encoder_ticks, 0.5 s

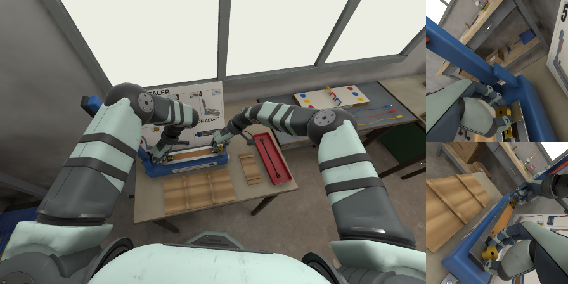R joints 92 8 47 63 15 -41 -114, 521 -2 103, -1 0 -100, -23 97 0, 18, tips 11 25 104, 21 55 105, 5 55 105, -9 34 53. L joints 101 -2 23 74 66 -41 102, 455 243 104, 0 1 -100, 65 -76 -1, 17, tips 14 -25 104, 20 -54 105, 5 -55 105, -8 -34 54. Torso joints 838. Base. Head 4 57. Camera 127 6 757, 54 4 -84, 7 -100 0
3091,2144,2579,2763,2217,1583,756,18,11,25,104,21,55,105,5,55,105,-9,34,53,3197,2028,2309,2890,2796,1578,3214,17,14,-25,104,20,-54,105,5,-55,105,-8,-34,54,838,0,0,2048,2093,2696

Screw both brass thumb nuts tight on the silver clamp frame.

3066,2270,2740,3093,2362,2270,1317,3,15,39,100,19,48,103,5,48,103,-9,35,49,3321,1987,2245,3269,2619,2084,2934,2,14,-39,100,19,-46,102,5,-47,102,-8,-34,50,838,0,0,2048,2093,2696
